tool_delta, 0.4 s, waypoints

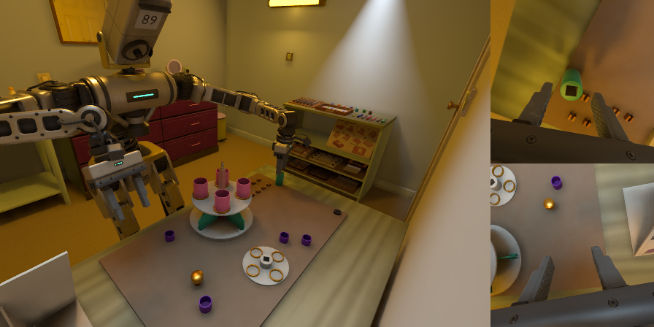R -238 355 439, 34 91 -25, -59 0 -81, 52. L 175 461 869, 0 100 0, -44 0 -90, 54. Base. Camera 547, 3 46 89, 100 -6 0

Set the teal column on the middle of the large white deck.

R500500500 L500499527 B500500500
